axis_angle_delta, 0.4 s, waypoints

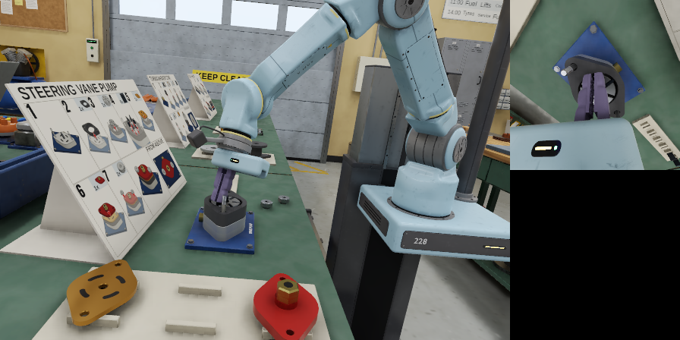R 302 -523 81, 34 -19 -92, -51 -86 -1, 3. Camera 906 -478 312, -96 3 -28, 0 100 9

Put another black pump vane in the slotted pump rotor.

position: -0.1 -0.1 0.0; rotation: -0.79 0.59 -0.16 0.1; gripper: 1.3
